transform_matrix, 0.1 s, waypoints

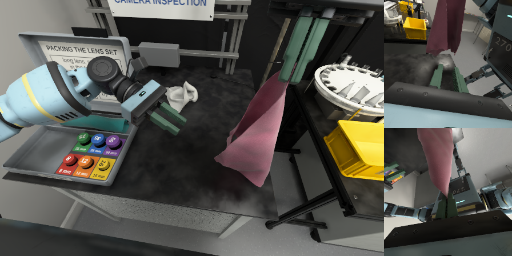R 413 -92 347, -59 18 -78, -30 -95 1, 2. L 451 80 172, -33 -88 -35, -94 35 0, 24. Base. Head 8 50. Camera 205 11 462, 64 9 -77, 14 -99 0
right matrix: 0.746 -0.300 -0.595 0.413 -0.239 -0.954 0.182 -0.092 -0.622 0.006 -0.783 0.347; gripper: 0.002
left matrix: -0.126 -0.937 -0.326 0.451 -0.331 0.350 -0.876 0.080 0.935 -0.002 -0.354 0.172; gripper: 0.024
base: 0.000 0.000 0.000
head: 0.140 0.872

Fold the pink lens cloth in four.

right matrix: 0.761 -0.203 -0.617 0.409 -0.161 -0.979 0.124 -0.093 -0.629 0.005 -0.777 0.347; gripper: 0.000
left matrix: -0.130 -0.931 -0.342 0.437 -0.330 0.366 -0.870 0.084 0.935 0.000 -0.355 0.172
head: 0.130 0.871
